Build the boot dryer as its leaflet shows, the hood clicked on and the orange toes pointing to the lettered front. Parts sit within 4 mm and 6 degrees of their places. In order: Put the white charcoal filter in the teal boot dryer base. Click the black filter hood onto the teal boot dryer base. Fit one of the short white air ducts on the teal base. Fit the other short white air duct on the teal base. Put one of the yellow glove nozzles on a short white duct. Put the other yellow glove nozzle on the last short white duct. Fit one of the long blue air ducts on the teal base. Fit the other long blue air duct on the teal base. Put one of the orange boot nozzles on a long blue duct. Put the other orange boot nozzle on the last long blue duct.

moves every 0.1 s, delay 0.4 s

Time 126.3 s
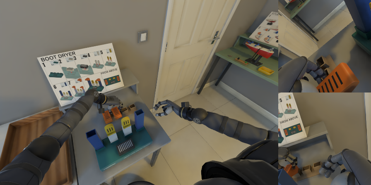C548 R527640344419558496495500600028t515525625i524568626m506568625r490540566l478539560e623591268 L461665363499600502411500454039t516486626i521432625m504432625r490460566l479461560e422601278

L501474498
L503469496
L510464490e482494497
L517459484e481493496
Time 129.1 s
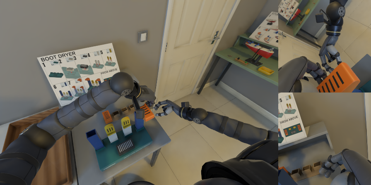C548 R527640343419558496495500600028t515525625i524568626m506568625r490540566l478539560e623591268 L506610329486598515410494457039t517486626i521432625m504433624r490460566l479461560e422591285

L499500502495500497500
L496500507490500495500
L494502511488500494500
L494504511489500493500
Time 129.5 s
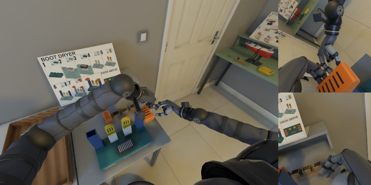C548 R527640344419558496495500600028t515525625i524568626m506568625r490540566l478539560e623591268 L506611329486598515410494456039t517486626i521432625m504433624r490460566l479461560e422591285

L496508508492500495500
L497510504496500498500
L499509501
L500508500
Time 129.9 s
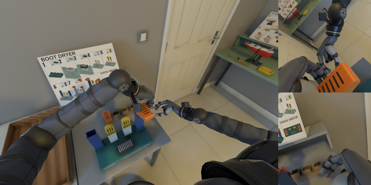C548 R527640344419558496495500600028t515525625i524568626m506568625r490540566l478539560e623591268 L505612331492600504410494457039t517486626i521432625m504433624r490460566l479461560e423592285

L500504500500500500500
hold
hold
Lt500487499i500498501m500498501
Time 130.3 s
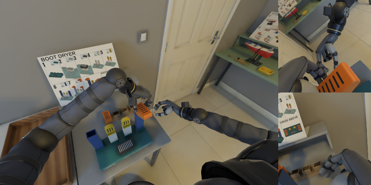C548 R527640343419558496495500600028t515525625i524568626m506568625r490540566l478539560e623591268 L504616333496600496410495458039t517486626i521432625m504433624r490460566l479461560e423594284

L501499500t500496500i500499500m500499500
Lt500501500
L500499500t500504500i500501499m500501499
Lt500504500i500499500m500499500
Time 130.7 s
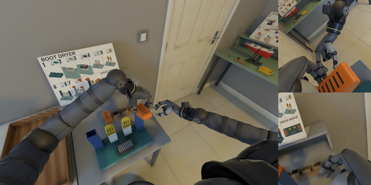C548 R527640344419558496495500600028t515525625i524568626m506568625r490540566l478539560e623591268 L504617333496600496410495458039t518486626i521432625m504433624r490460566l479461560e423594283

L500497500t500504500i500496500m500496500
L500491500t499508499i501487501m500486501
L499483501t498505499i501487501m501486501
L493478505501500500500t498501499i502490500m502490500
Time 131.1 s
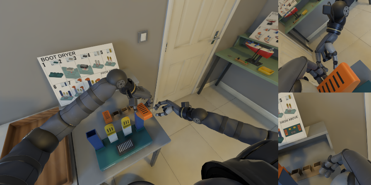C548 R527640344419558496495500600028t515525625i524568626m506568625r490540566l478539560e623591268 L504616333496600496410495458043t518489626i521430625m504431624r490460566l479461560e423594284

L483479510
L469493517505500502500t499498500m501498500
L456509521509499503500
L451521521511499503500
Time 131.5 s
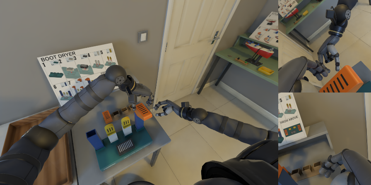C548 R527640344419558496495500600028t515525625i524568626m506568625r490540566l478539560e623591268 L504611333496600496410495458063t516495625i522417626m505417626r490460566l479461560e423592285

L450528520511499504500
L452533518511499504500
L453535517510499504500
L454537515510499503500
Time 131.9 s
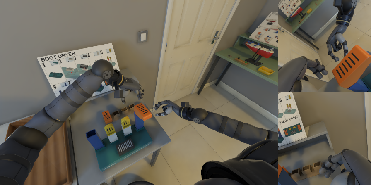C548 R527640343419558496495500600028t515525625i524568626m506568625r490540566l478539560e623591268 L489610341494600505410497456063t515493625i523415625m506414625r490460566l479461560e416590283

L454539514510499503500
L456542512509499503500
L459543511508500503500
L468542508505500502500
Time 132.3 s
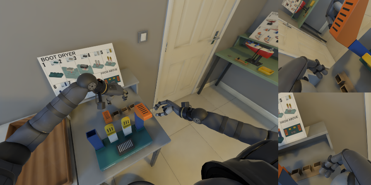C548 R527640344419558496495500600028t515525625i524568626m506568625r490540566l478539560e623591268 L468625350488597521411499455063t515493625i523414625m506414625r490460566l479461560e404595274

L478538506
L488530503
L495521501501500500500
L499511500
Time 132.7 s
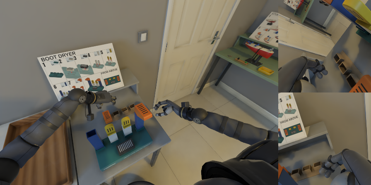C548 R527640344419558496495500600028t515525625i524568626m506568625r490540566l478539560e623591268 L450643356484593532411501454063t515493625i523414625m506414625r490460566l479461560e398601263

hold
hold
L500507499500499501500
L500514499499499501500
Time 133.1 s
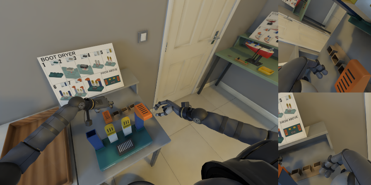C548 R527640343419558496495500600028t515525625i524568626m506568625r490540566l478539560e623591268 L445655357484593533411501454063t515493625i523414625m506414625r490460566l479461560e398605260

L500519499
L500520500
L500519500
L500515500
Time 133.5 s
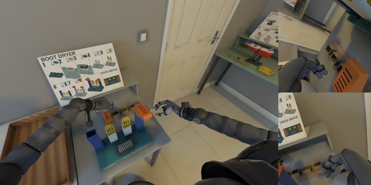C548 R527640344419558496495500600028t515525625i524568626m506568625r490540566l478539560e623591268 L445657357483593533412500453063t515493625i523414625m506414625r490460566l479461560e399605260

L500512500
L500509499e501500501
L500506500
L499504500
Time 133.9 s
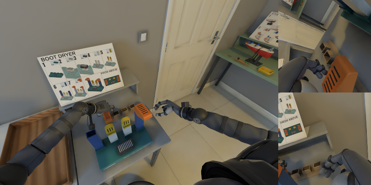C548 R527640344419558496495500600028t515525625i524568626m506568625r490540566l478539560e623591268 L445665357483593533412500453063t515493625i523414625m506414625r490460566l479461560e402608260

hold
hold
L500500500
hold
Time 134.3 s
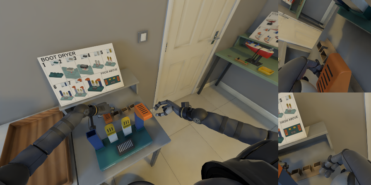C548 R527640344419558496495500600028t515525625i524568626m506568625r490540566l478539560e623591268 L445669357483593533412500453063t515493625i523414625m506414625r490460566l479461560e403608260

Lt501494500i498507500m498507500
Lt502483500i498512500m498511500
Lt502484500i498511500m498510500
hold
Lt501492499i499505500m500503500
Lt501487497i499507499m500504499
Lt501485497i500509499m501506499
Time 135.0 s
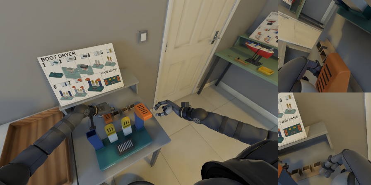C548 R527640344419558496495500600028t515525625i524568626m506568625r490540566l478539560e623591268 L445669357483593533412500453050t516486625i522421625m505420626r490460566l479461560e403609260

Lt501484497i500512498m501507498
Lt501482496i500514497m501508497
Lt501480496i500514497m500509497
hold
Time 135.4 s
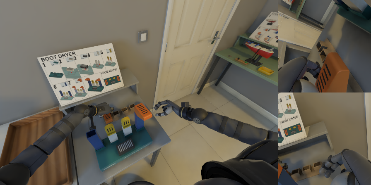C548 R527640344419558496495500600028t515525625i524568626m506568625r490540566l478539560e623591268 L445669357483593533412500453039t517479625i521425626m504424626r490460566l479461560e403609260

hold
L499499501499500499500
L499498501498500498500
L499495501
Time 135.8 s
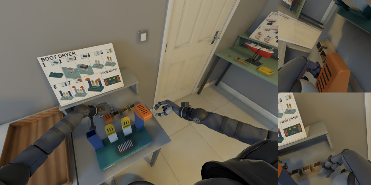C548 R527640344419558496495500600028t515525625i524568626m506568625r490540566l478539560e623591268 L445669357483593533412500453039t517480625i521426626m504426625r490460566l479461560e403609260

L500492500499500499500
L499488500
L499485500
L500484500
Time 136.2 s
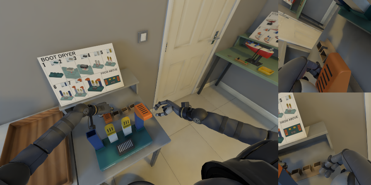C548 R527640344419558496495500600028t515525625i524568626m506568625r490540566l478539560e623591268 L445669357485594531412501453039t517480625i522426626m504426625r490460566l479461560e403608261

L501485500
L500489500
L499493500
L500496500
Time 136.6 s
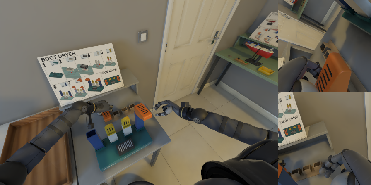C548 R527640344419558496495500600028t515525625i524568626m506568625r490540566l478539560e623591268 L444663357485594531412501453039t517480625i522426626m504426625r490460566l479461560e401607261

hold
hold
L500491499
L500481497
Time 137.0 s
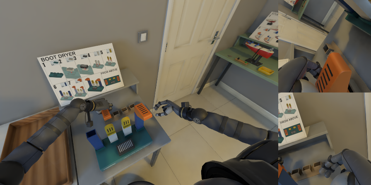C548 R527640344419558496495500600028t515525625i524568626m506568625r490540566l478539560e623591268 L444659357485594531412501453039t517480625i522426626m504426625r490460566l479461560e400605261

L499471492
L500464486
L499457478498500499500
L498454471495500498500
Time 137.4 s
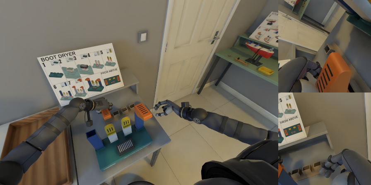C548 R527640343419558496495500600028t515525625i524568626m506568625r490540566l478539560e623591268 L445656357485594531412501453039t517480625i522426626m504426625r490460566l479461560e399605261

L497454466493501497500
L497457463491501496500
L496459460491501496500
L497461458490501496500
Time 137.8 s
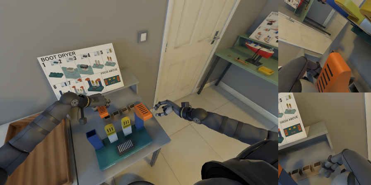C548 R527640343419558496495500600028t515525625i524568626m506568625r490540566l478539560e623591268 L444640350486595529412501453039t517480625i522426626m504426625r490460566l479461560e393601258

L498464456490501496500e481481486
L500468455490501496500
L502477457493501497500
L503486463
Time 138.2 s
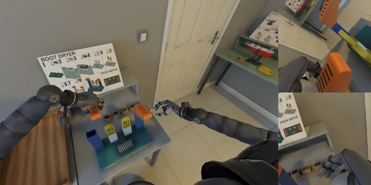C548 R527640343419558496495500600028t515525625i524568626m506568625r490540566l478539560e623591268 L443622333491598518411500454039t517480625i522426626m504426625r490460566l479461560e383594252

L503497474
L502505484
L501505493
L501502498499500500500
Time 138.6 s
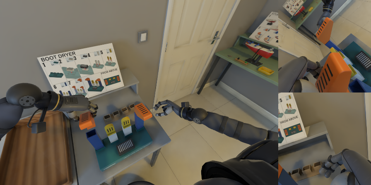C548 R527640344419558496495500600028t515525625i524568626m506568625r490540566l478539560e623591268 L443610314495600508411500455039t517480625i522426626m504426625r490460566l479461560e376587245

hold
hold
L500502501499500499500
L500505502499499499500
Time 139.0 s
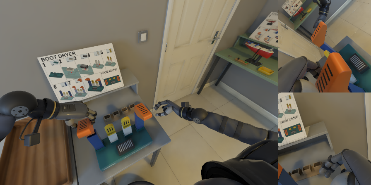C548 R527640344419558496495500600028t515525625i524568626m506568625r490540566l478539560e623591268 L444610308496600508411499455039t517480625i522426626m504426625r490460566l479461560e374587240

L500507501
L500506500
L500504500
L499502501
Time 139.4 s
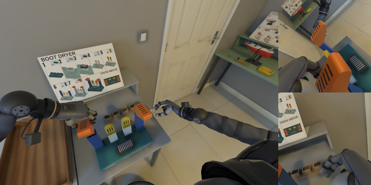C548 R527640344419558496495500600028t515525625i524568626m506568625r490540566l478539560e623591268 L444611308496600506411499455039t517480625i522426626m504426625r490460566l479461560e374587240

L499501503
L499500503501500501500
L500501499505500503500
L503503493509500505500
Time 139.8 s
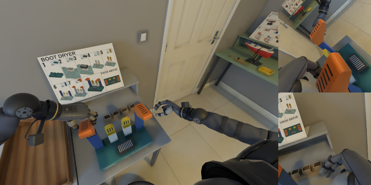C548 R527640344419558496495500600028t515525625i524568626m506568625r490540566l478539560e623591268 L444614308496600506411499454039t517480625i522426626m504426625r490460566l479461560e374588239

L505505489512500506500
L506507489512500506500
L504509493508500504500
L502511496504500502500
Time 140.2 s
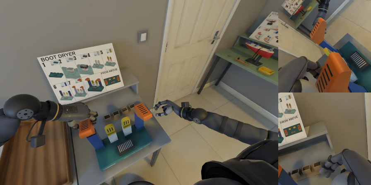C548 R527640343419558496495501600028t515525625i524568626m506568625r490540566l478539560e623591268 L444614309493599511411499454039t517480625i522426626m504426625r490460566l479461560e374588239

L501511498
L500508500
L500504500
hold
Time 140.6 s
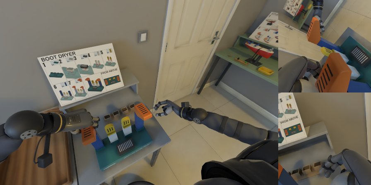C548 R527640344419558496495500600028t515525625i524568626m506568625r490540566l478539560e623591269 L445618306486596525411499454039t517480625i522426626m504426625r490460566l479461560e373590234

hold
hold
Lt499496499i500501500m500500501
L500499500t500499500m500500501
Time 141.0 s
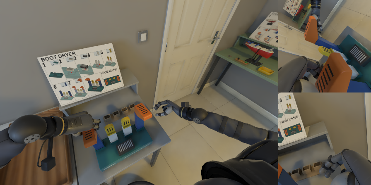C548 R527640344419558496495500600028t515525625i524568626m506568625r490540566l478539560e623591268 L446620305486596526411499454039t517480625i522426626m504426625r490460566l479461560e373591232

Lt500501500i500499500m500499500
L500499500t500501500i500499500m500499499
Lt500502500i500497500m500497499
L500497500t500504500i500496500m500496500
L501491499t499512499i501489499m501489500
L501485498t499513499i501488499m501488500
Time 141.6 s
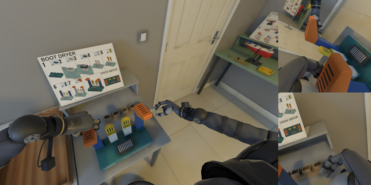C548 R527640344419558496495500600028t515525625i524568626m506568625r490540566l478539560e623591268 L446620305486596525411499454042t517482625i522425626m504425626r490460566l479461560e373591232

L500478497500498498500t499509499i501492500m501492500
L498473497500496496500i501497500m501497500
L494476497499491492500t499501500
L490483498499485487500
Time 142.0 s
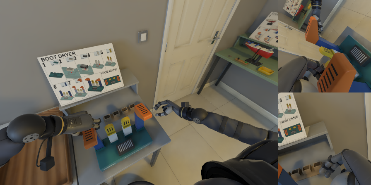C548 R527640344419558496495500600028t515525625i524568626m506568625r490540566l478539560e623591268 L446618305486596525411499454053t517487625i522419626m504419625r490460566l479461560e373590233

L487492498499481484500
L485500498498479482500
L485507499498479482500
L485510500499479482500
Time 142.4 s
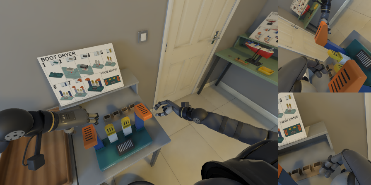C548 R527640343419558496495500600028t515525625i524568626m506568625r490540566l478539560e623591268 L445608304490597524415505448070t515496624i523411625m506411625r490460566l479461560e371587232

L484513500499479482500
L484516499499479483500
L485518498499480483500
L487518497499481484500
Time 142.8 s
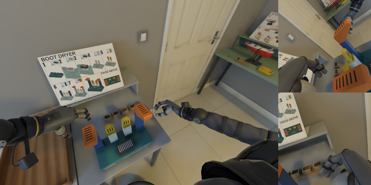C548 R527640344419558496495500600028t515525625i524568626m506568625r490540566l478539560e623591269 L440607303509597521438522425070t515496624i523411625m506411625r490460566l479461560e369584218

L488519497498481484500
L488520496498481484500
L489521495499480483500
L491521494499479482500
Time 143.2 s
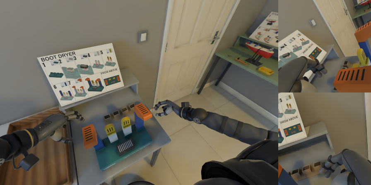C548 R527640344419558496495500600028t515525625i524568626m506568625r490540566l478539560e623591268 L434614303527593525472533410070t515496624i523411625m506411625r490460566l479461560e368581203

L492521492498478482500
L492521491498478482500
L494520489498479482500
L496518488498479482500
